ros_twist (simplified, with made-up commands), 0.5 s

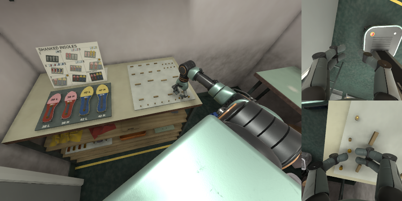R 428 -528 885, 1 0 -100, 100 -3 1, 15, tips 0 -17 130, 12 15 131, -12 16 131. L 207 290 774, -3 13 -99, -11 -99 -12, 30, tips 0 24 145, 12 -23 147, -12 -23 147. Base. Head -36 52. Camera 112 -46 1512, 50 -36 -79, -59 -81 0

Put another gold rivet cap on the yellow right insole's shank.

right_twist: {linear: {x: -0.005, y: -0.005, z: -0.006}, angular: {x: 0.00, y: 0.00, z: -0.03}}
right_gripper: {position: 0.015}
right_thumb: {thumb_x: 0.000, thumb_y: 0.000, thumb_z: 0.000}
right_index: {index_x: 0.000, index_y: 0.000, index_z: 0.000}
right_middle: {middle_x: 0.000, middle_y: 0.000, middle_z: 0.000}
left_twist: {linear: {x: 0.000, y: 0.000, z: 0.000}, angular: {x: 0.00, y: 0.00, z: 0.00}}
left_gripper: {position: 0.030}
left_thumb: {thumb_x: 0.000, thumb_y: 0.000, thumb_z: 0.000}
left_index: {index_x: 0.000, index_y: 0.000, index_z: 0.000}
left_middle: {middle_x: 0.000, middle_y: 0.000, middle_z: 0.000}
cmd_vel: {linear: {x: 0.000, y: 0.000}, angular: {z: 0.000}}
head: {pan: 0.00, tilt: 0.00}
